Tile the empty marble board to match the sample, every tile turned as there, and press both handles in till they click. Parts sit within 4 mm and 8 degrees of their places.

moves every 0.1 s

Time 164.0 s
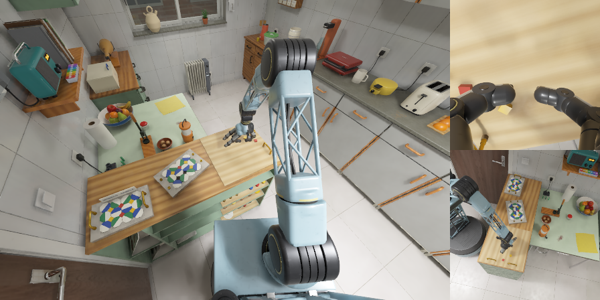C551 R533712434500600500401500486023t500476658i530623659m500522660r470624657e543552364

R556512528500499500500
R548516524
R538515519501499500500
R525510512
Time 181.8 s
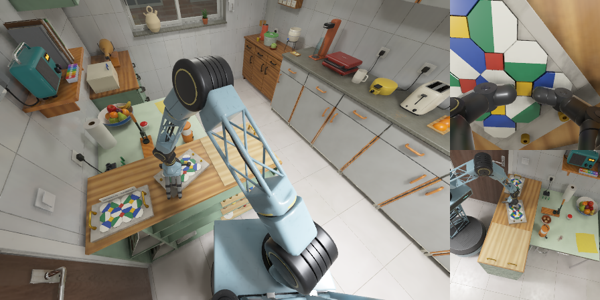C551 R431721368500600500506500400019t500477658i530623658m500520660r470625657e489554344

R500494500i500502498
R501489501t500499500m500502500
R507484503500501500500t500498500m500503500
R516482506500503500500e514484495
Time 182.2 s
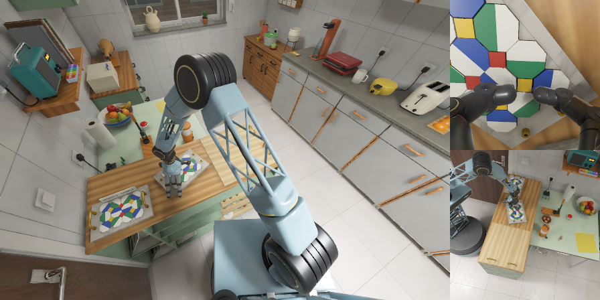C551 R431718369500600500506500400020t500477658i530623659m500521660r470625657e492551344

R529484511500507500500i500503497e520483497
R541489516500510500500e526485502
R552495521499512500500e530488507
R559498524499513500500
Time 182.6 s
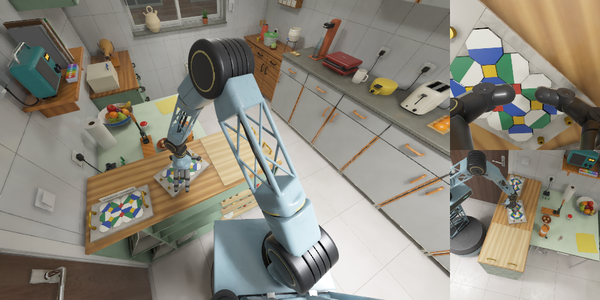C551 R449712375500600500492500400024t500476658i530623659m500523660r470625657e502544344

R562500524500514500500
R562500524500514500500
R562500524500514500500
R562500525500514499500
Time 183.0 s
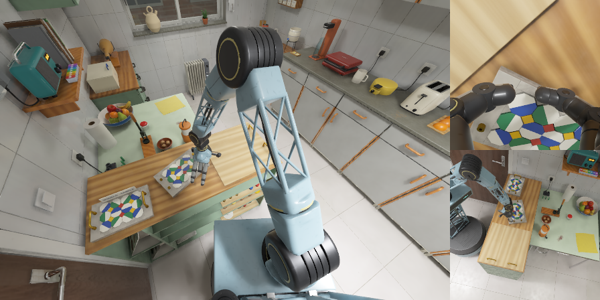C551 R475712386499600500471500404024t500476658i530622659m500523660r470625657e518541348

R561500525500514499500
R561500524500514500500e533498508
R562500524500514500500e533498507
R562500524500514500500
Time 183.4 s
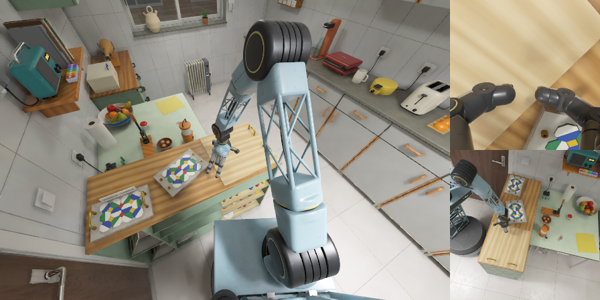C551 R502712397499600500451500413024t500476658i530622659m500523660r470625657e533540352

R561500524500514499500
R562500525500514499500
R562500524500514500500
R562500524500515500500
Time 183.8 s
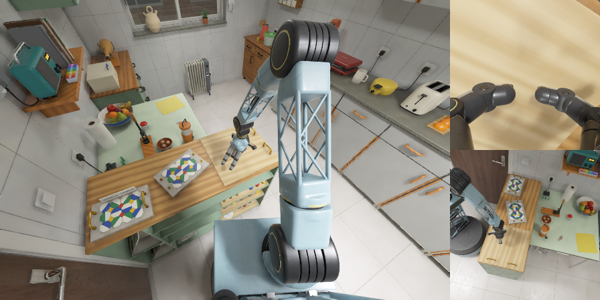C551 R529712407500600500434500425024t500476658i530622659m500523660r470625657e550541355

R562500524500515500500e531506505
R561500524500514499500e530507505
R560499524500513499500e531508504
R559498523501513500500e530508503
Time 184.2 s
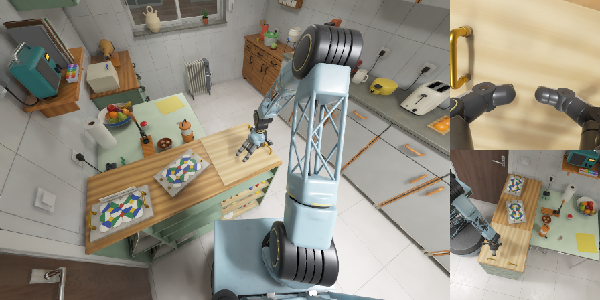C551 R555712418500600499419499441024t500476658i530622659m500523660r470625657e564544357

R551498519501512500500
R540499515500509499500
R526500510500506499500
R515500507501504500500
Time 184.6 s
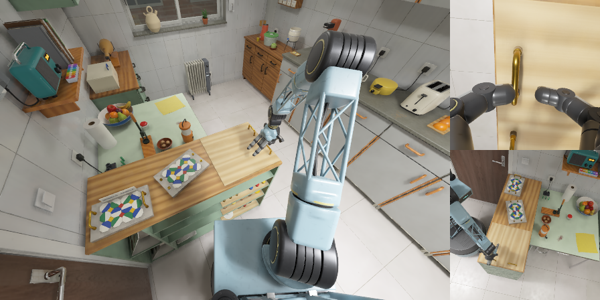C551 R573711425500600499412499453024t500476658i530622659m500523660r470624657e573547358

R508500503
hold
R499500500
hold
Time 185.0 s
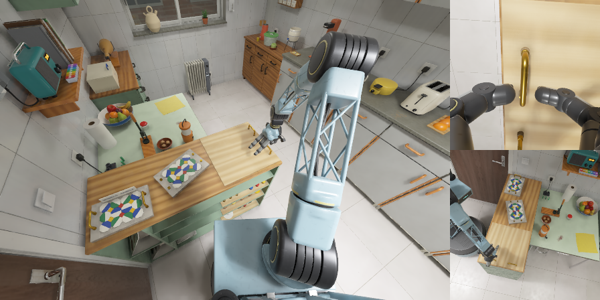C551 R575711426500600500411500454024t500476658i530622659m500523660r470624657e574548358

hold
hold
R500504501
R500507501500501500500
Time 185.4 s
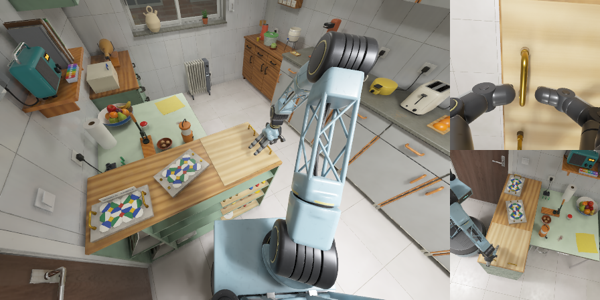C551 R575712426500600500411500454024t500476658i530622659m500523660r470624657e574548359

R500510500
R500511499
R500509500
R500505500
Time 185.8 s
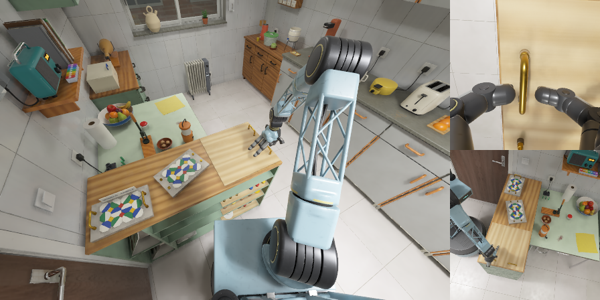C551 R575716426500600500411500455024t500476658i530622659m500523660r470624657e574551361

R500502500
R500501499
Rt500503500i500502498m500498500
Rt500506500m500495500
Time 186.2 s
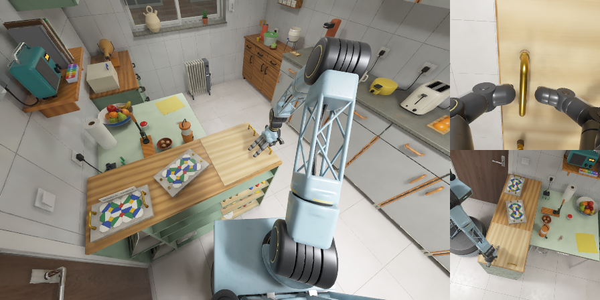C551 R575717426500600500411500455022t500477658i530622659m500522660r470624657e574551361

hold
Rm500495500
Rt500503500m500495500
Rt500503500m500495500
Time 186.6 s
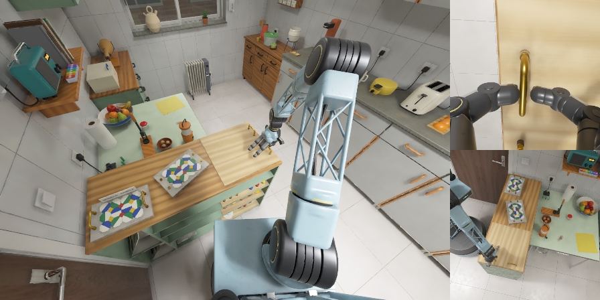C551 R575717426500600500411500455011t500481658i530621660m500516660r470624657e574551361

Rt500503500m500495500
Rt500504500m500495500
Rt500500499m500495500
Rt500501498m500497498
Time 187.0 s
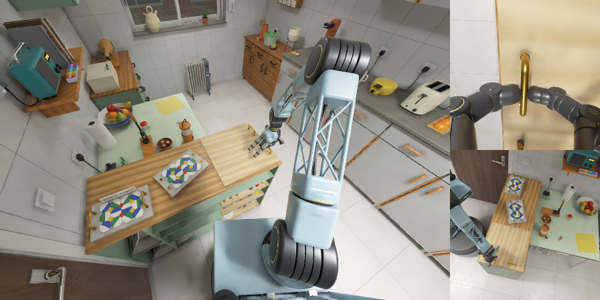C551 R575717426500600500411500455006t500483659i530621660m500512661r470624657e574551361

Rt500504496i500499500m500492494r500497503
Rt500509495i500496504m500488492r500493506
Rt500509495i500493506m500488492r500491508
Rt500509496i500493505m500488494r500492507
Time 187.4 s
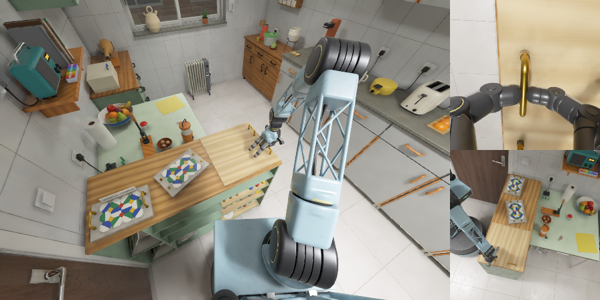C551 R575717426500600500411500455003t500484657i530616665m500511659r470618663e574551361

Ri500493505m500487493r500492506
Ri500493505r500492506
Ri500493505
R500499500r500495503
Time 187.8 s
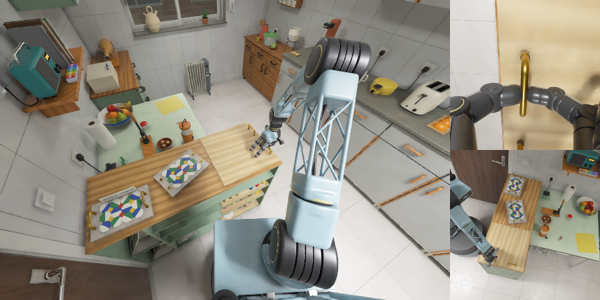C551 R575717426500600500411500455003t500485657i530608670m500511659r470610669e574551361

R500496500i500498501r500498501
R500492500
R500488500i500502499r500497502
R499487500r500495503
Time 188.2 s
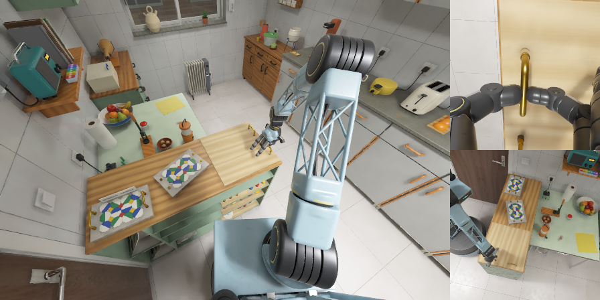C551 R575713426500600500411500455003t500485657i530603673m500511659r470607671e574549360

R493491499
R484497497499499500500
R471499496500497500500
R459499494500496500500r500498501
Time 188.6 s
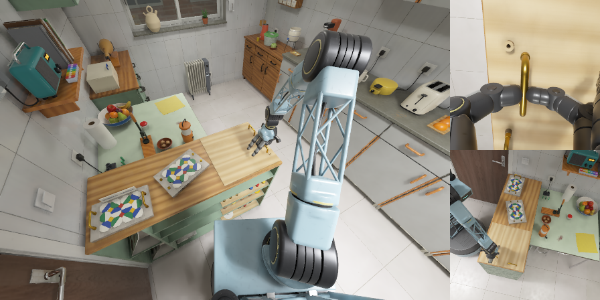C551 R566712424500600500412500453003t500485657i530606672m500511659r470603673e571547359

R447499492500495500500
R440500491500494499500e461495501
R438500490500494500500e458496500
R437500489500494500500r500498501e461498499
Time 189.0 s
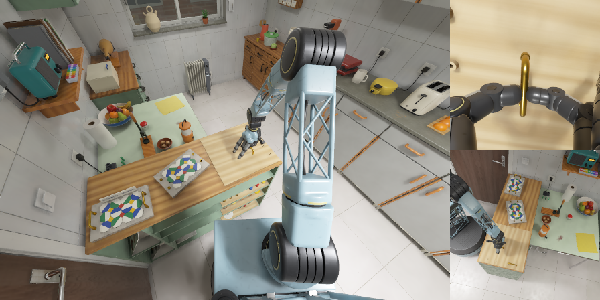C551 R540712420500600500416500446003t500485657i530606672m500511659r470601674e555545359

R438499490500494500500e463499498
R438499491500494500500e464500498
R438500490500495500500e464501498
R438500490500494501500e464502497
